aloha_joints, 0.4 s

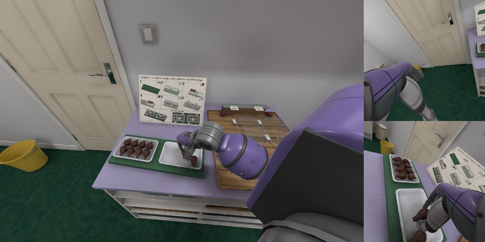R joints 15 39 -7 133 22 -80 29, 396 -237 879, -1 0 -100, 100 2 -1, 19, tips 15 23 124, 15 69 125, 7 45 63, -10 42 56. L joints 24 68 50 114 79 -109 7, 349 471 1181, 0 0 -100, -100 0 0, 96, tips 15 12 123, 21 -106 124, 4 -106 125, -13 -107 122. Torso joints 465. Base. Head -34 42. Camera 139 -47 1359, 61 -42 -68, -56 -83 0
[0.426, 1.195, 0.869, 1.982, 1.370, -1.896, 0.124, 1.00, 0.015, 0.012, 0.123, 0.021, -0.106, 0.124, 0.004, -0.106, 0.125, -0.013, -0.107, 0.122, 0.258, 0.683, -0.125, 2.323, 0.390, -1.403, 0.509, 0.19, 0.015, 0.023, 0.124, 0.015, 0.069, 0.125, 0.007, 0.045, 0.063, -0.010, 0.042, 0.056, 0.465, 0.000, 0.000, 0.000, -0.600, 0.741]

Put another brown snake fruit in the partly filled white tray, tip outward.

[0.426, 1.195, 0.869, 1.982, 1.370, -1.896, 0.124, 1.00, 0.015, 0.012, 0.123, 0.021, -0.106, 0.124, 0.004, -0.106, 0.125, -0.013, -0.107, 0.122, 0.209, 0.648, -0.153, 2.223, 0.336, -1.275, 0.491, 0.03, 0.015, 0.035, 0.122, 0.016, 0.059, 0.122, 0.007, 0.045, 0.063, -0.010, 0.042, 0.057, 0.465, 0.000, 0.000, 0.000, -0.598, 0.741]
